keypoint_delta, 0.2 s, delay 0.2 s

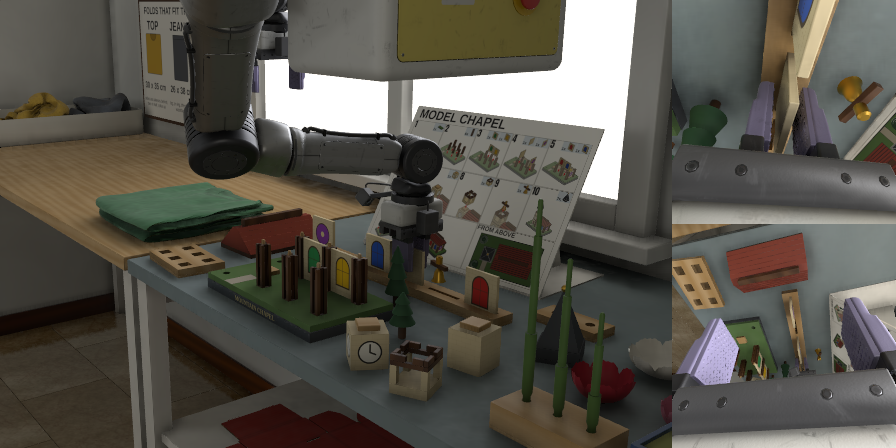R -121 151 1637, 0 100 0, 79 0 61, 94. L 126 409 1302, 0 100 0, 79 0 61, 20. Base. Camera 459, 0 26 97, 100 -1 0

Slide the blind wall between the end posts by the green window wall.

R500500500 L500500500484499488516500512 B500500500
